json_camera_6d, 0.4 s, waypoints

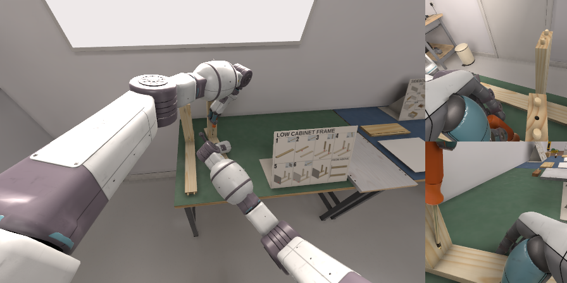R 38 50 954, -19 22 96, 94 -24 25, 34, tips 22 20 153, 22 94 154, 9 55 79. L 19 -128 842, -10 50 86, 60 -66 46, 10, tips 26 -44 152, 35 -77 155, 8 -72 152. Base. Head 2 46. Camera 1539, 0 -70 -72
{"right": {"position": [0.038, 0.050, 0.954], "rotation": [-0.283, -0.946, 0.157, 0.939, -0.241, 0.245], "gripper": 0.034, "thumb": [0.022, 0.020, 0.153], "index": [0.022, 0.094, 0.154], "middle": [0.009, 0.055, 0.079]}, "left": {"position": [0.019, -0.128, 0.842], "rotation": [-0.797, -0.560, 0.228, 0.595, -0.662, 0.455], "gripper": 0.010, "thumb": [0.026, -0.044, 0.152], "index": [0.035, -0.077, 0.155], "middle": [0.008, -0.072, 0.152]}, "base": [0.000, 0.000, 0.000], "head": [0.036, 0.802]}

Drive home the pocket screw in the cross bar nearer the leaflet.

{"right": {"position": [0.038, 0.050, 0.955], "rotation": [-0.284, -0.946, 0.159, 0.939, -0.241, 0.245], "gripper": 0.019, "thumb": [0.024, 0.050, 0.147], "index": [0.026, 0.065, 0.147], "middle": [0.009, 0.055, 0.080]}, "left": {"position": [0.019, -0.125, 0.848], "rotation": [-0.245, -0.866, 0.435, 0.957, -0.144, 0.252], "gripper": 0.000, "thumb": [0.019, -0.068, 0.142], "index": [0.031, -0.059, 0.149], "middle": [0.008, -0.064, 0.149]}, "base": [0.000, 0.000, 0.000], "head": [0.037, 0.802]}
